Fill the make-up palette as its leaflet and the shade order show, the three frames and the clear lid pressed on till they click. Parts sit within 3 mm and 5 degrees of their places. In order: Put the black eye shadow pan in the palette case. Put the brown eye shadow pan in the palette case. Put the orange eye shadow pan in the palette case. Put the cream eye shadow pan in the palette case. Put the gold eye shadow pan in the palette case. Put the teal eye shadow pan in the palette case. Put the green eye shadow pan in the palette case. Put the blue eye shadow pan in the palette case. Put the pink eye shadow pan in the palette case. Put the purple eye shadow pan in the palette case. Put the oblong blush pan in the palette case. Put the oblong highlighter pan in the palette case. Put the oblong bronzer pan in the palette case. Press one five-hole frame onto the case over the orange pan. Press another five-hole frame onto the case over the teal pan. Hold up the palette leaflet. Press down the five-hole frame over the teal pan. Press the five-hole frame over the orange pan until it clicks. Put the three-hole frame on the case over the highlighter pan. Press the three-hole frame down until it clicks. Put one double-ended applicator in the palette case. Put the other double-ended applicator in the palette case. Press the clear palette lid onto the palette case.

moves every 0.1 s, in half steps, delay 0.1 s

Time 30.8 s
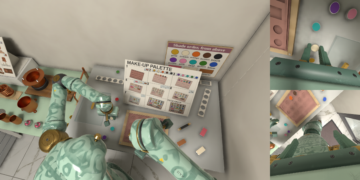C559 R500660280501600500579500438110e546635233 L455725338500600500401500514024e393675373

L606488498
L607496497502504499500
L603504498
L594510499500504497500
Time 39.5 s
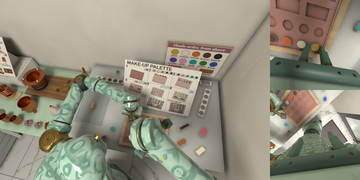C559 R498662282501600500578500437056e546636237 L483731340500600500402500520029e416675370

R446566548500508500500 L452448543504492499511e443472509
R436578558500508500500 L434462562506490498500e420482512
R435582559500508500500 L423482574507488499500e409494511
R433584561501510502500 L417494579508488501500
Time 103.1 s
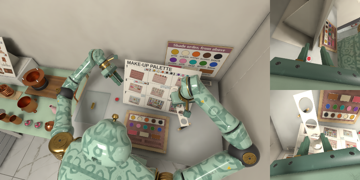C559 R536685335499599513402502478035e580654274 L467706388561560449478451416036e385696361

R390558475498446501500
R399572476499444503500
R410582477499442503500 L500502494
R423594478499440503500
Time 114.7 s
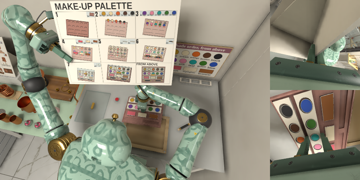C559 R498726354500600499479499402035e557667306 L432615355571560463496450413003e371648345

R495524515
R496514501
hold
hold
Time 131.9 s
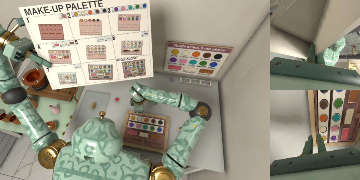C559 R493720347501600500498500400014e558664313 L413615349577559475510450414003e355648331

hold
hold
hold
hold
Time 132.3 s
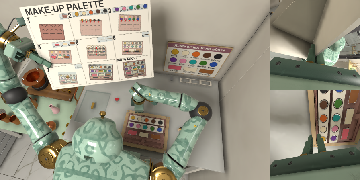C559 R493720347501600500498500400014e558664313 L413615350577559474510450414003e355648331

hold
hold
R515502505502500500500 L502502491
R532502516504502499500
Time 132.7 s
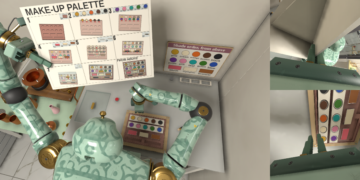C559 R494720347501600500498500400014e559664312 L413615349577559474510450414003e355648331

R552502532506504501500
R571502547508504500500
R585502556510506500500
R592502561512506500500
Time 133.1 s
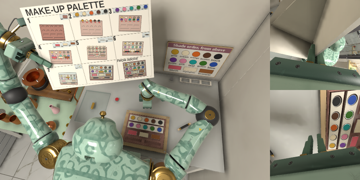C559 R509720358501600506494506400014e567665306 L413616349577559474510450414003e354649331

R595502562512506500500
R593502562512506498500
R595502564512506498500
R594504560512506500500
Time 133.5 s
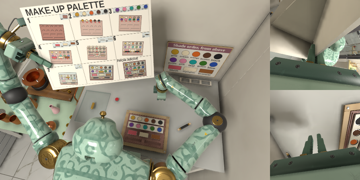C559 R527721371501599513491513401014e571666302 L413616349577559474510450414003e354649331

R592504561512504500500
R595502562512506498500
R592502561512506498500
R592504561512506498500
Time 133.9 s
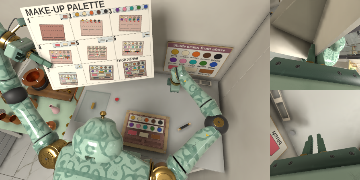C559 R551721387503598521486521403014e573669301 L413616349577559474510450414003e354649331

R588508559512506498500
R576516554512504498500
R554528544510502498500
R529536531507500496500
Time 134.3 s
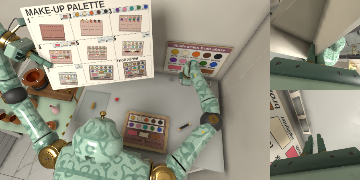C559 R568725400504596528484528405014e569673306 L413616349577559474510450414003e354649331

R512534518505500497500
R499524506506500499500
R491514496
hold
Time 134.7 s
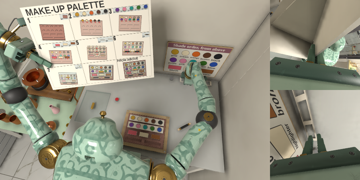C559 R571730404506595531483531407014e568677308 L413616349577559474510450414003e354649331

R484502491
hold
R481506490
R484518493
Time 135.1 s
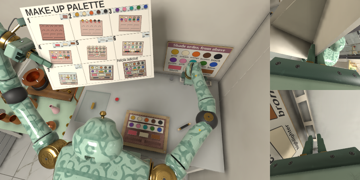C559 R571730404506595531482531407014e568677308 L413616349577559474510450414003e354649331

R489530494
R485534497498494500500
R481528496
R478518492
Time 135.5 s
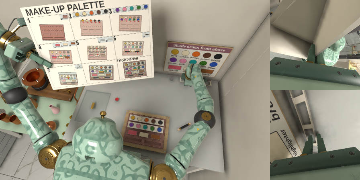C559 R573736405505595530482531406014e567679310 L413616349577559474510450414003e354649331

R478506490500494500486
R475504489
hold
hold
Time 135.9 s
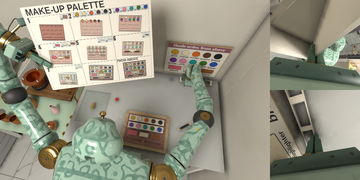C559 R573737405506595530482531407002e566680311 L413616349577559474510450414003e354648331

R475502487
R475488487
R472468483
R464446465498494498500
R456436444494496499500
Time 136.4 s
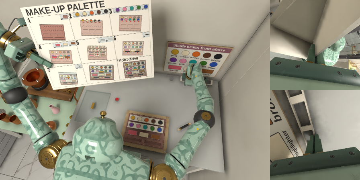C559 R573733405506595530481531407002e567679310 L413616349577559474510450414003e354649331

R436450428492498502500
R415470416490496502500
R406488411490496502500
R408498413488498502500
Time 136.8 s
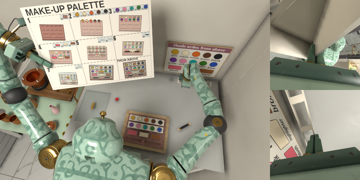C559 R563722392506596527481528406002e574671300 L413616349577559474510450414003e354649331

R413502414488500502500
R413502414490500502500
R413502414491500504500
R410502412491500504500
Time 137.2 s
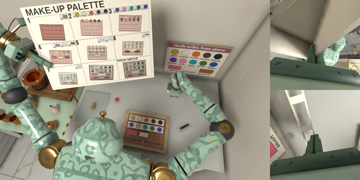C559 R544722374505598521482522404002e578669294 L413616349577559474510450414003e354649331

R411502414490500502500
R410500412490500502500
R411502414490500502500
R408502413490500502500
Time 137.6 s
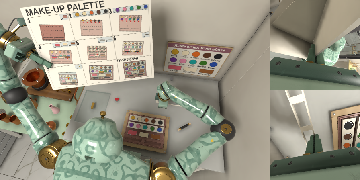C559 R525722356503599516481516403002e577667294 L413616349577559474510450414003e355649331

R410502412488500502500
R411500414488500502500
R409502415491500504500
R411502414491500504500
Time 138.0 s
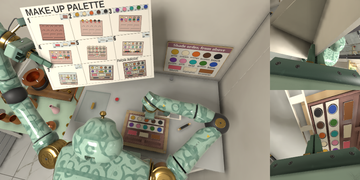C559 R506722338503600509481510402002e571666301 L413616349577559474510450414003e354649331

R413504416490500502500
R416510419492500502500
R429520433493500504500
R447530450493500504500
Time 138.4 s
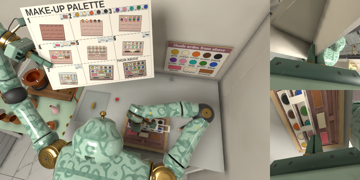C559 R488723321502600504480504402002e559666313 L413616349577559474510450414003e355648331

R466530466
R484526483498500500500
R494514491
hold
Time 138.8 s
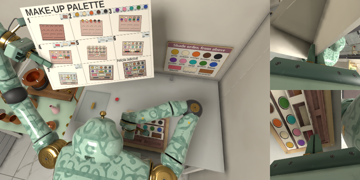C559 R481729314500600501480501402002e551671319 L413616349577559474510450414003e355649331

R497500495
hold
hold
R494504493502500502500
R492506491505498503500
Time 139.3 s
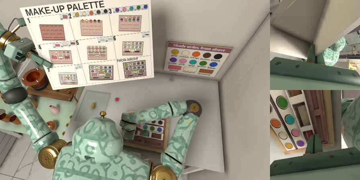C559 R481729314500600501480501402002e551671319 L413616349577559474510450414003e354649331

R492508493
R497510495
R497510496
R497508496
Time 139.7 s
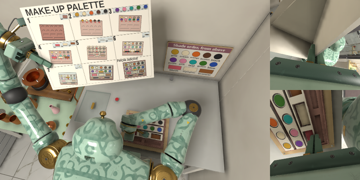C559 R480731313499600502481502402002e551672320 L413616349577559474510450414003e354649331

R497506495
R497506495500500500510
R497504495500500500506
hold
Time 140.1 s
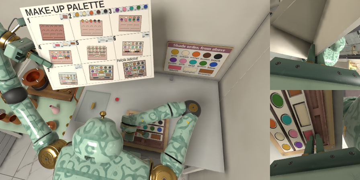C559 R480733313499600502481502402006e551673320 L413616349577559474510450414003e354649331

R497500496
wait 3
R497496495
R503490495500500500514
R532490495
